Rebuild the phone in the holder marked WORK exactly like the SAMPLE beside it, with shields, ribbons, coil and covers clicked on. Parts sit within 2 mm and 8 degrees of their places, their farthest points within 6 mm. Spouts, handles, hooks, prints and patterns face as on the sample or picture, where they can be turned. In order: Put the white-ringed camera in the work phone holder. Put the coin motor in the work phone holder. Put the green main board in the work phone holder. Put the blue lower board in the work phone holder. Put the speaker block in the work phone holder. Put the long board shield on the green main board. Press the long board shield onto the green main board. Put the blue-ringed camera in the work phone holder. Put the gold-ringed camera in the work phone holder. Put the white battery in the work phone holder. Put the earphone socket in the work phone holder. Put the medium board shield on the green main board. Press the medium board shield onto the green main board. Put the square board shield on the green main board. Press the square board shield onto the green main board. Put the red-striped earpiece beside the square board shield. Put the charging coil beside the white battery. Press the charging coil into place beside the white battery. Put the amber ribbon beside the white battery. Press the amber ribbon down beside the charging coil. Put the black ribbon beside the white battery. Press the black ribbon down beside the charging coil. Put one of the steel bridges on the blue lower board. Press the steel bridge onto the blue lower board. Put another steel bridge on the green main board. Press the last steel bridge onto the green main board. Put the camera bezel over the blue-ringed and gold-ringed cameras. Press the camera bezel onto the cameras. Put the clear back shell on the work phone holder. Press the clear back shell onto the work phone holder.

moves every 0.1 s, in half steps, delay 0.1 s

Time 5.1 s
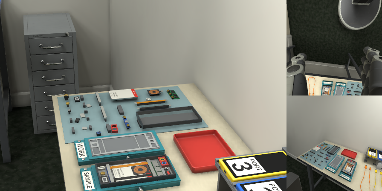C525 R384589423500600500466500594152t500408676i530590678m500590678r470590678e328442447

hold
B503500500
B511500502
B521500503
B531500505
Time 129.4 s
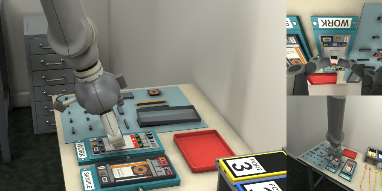C525 R488635479525596511480494598018t500478658i530624657m500519660r470625657e436477468

R506498500492500538500
R506500500492500538500e539520559
R506502500492500538500
R506502502492500538500
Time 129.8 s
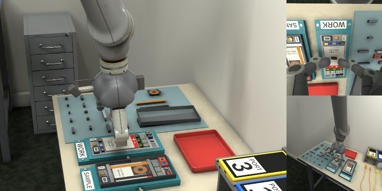C525 R488635479494600505483494598018t500478658i530624657m500519660r470625657e444480479

R504502501493502539500
R504502501495502537500
R506502500493500536500
R504502501492500538500
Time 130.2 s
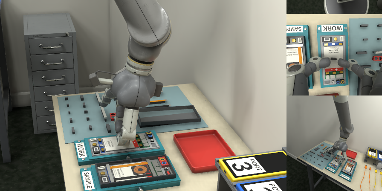C525 R489635479467594501485494599018t500478658i530624657m500519660r470625657e451493487

R503504500493500539500
R503504500495500537500
R503504500494502532500
R502504501495500525500
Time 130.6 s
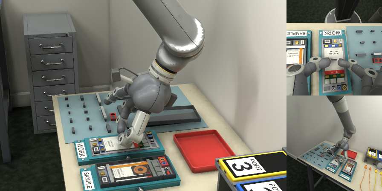C525 R489635480443582497487494599018t500478658i530624657m500519660r470625657e456513493

R499502502497500516500
R499502502498500509500
R498500499499500504500
hold
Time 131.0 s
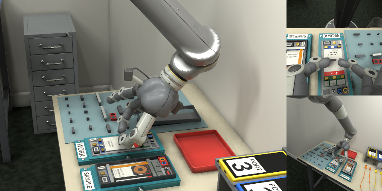C525 R489635480436577496487495599018t500478658i530624657m500519660r470625657e457521496

hold
hold
R500506500
R501512498
R501512498500498500500
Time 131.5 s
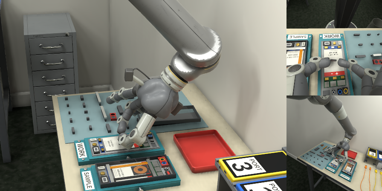C525 R489636480436577496487495599018t500478658i530624657m500519660r470625657e457522495

R500508500
R499504502
R500502500
hold
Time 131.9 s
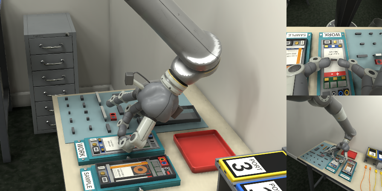C525 R489638480436577495487495599018t500478658i530624657m500519660r470625657e457524496

hold
Rt500505500m500495500
hold
Rt500505500m500495500
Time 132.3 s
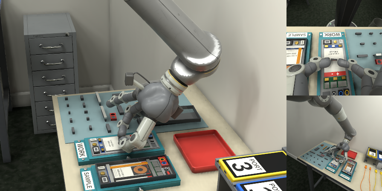C525 R489638480436577495487495599012t500481658i530624657m500516660r470625657e457524496

Rt500504500m500495500
Rt500500499i500499501m500497498
Ri500498502r500497502
Ri500497503r500496503
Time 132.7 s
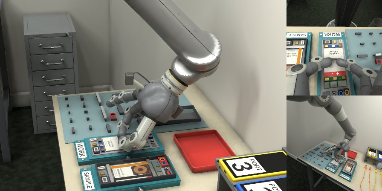C525 R489637480436577495487495599011t500481658i530623658m500515660r470622659e457524496

R498498499500500497500i500496504r500497503
R498498499501500490500i500495504r500495504
R497496500503500481500i500494505m500499499r500495504
R496496499503500471500
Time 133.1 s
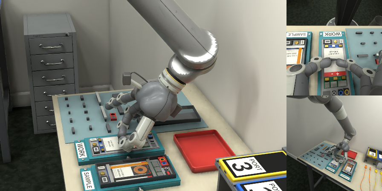C525 R489637479442581496486495599011t500481658i530618662m500515660r470618663e456515494

R497496500504502464500
R497494500505502463500
R497496500505502463500
R496496499504502461500
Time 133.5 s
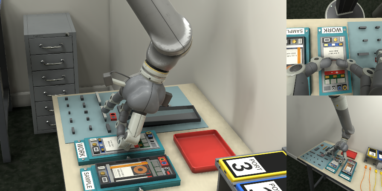C525 R489637479469595499486496599011t500481658i530616664m500515660r470617664e452495488

R496496499504500461500
R496498499504500461500
R496500499504500461500
R497498500505500463500
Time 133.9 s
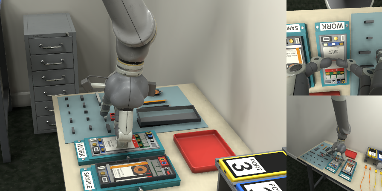C525 R488637480498600502486498599011t500481658i530616664m500515660r470617664e445481482

R496498499505500463500
R496500499504502461500
R496502499504502461500
R498502499504500461500
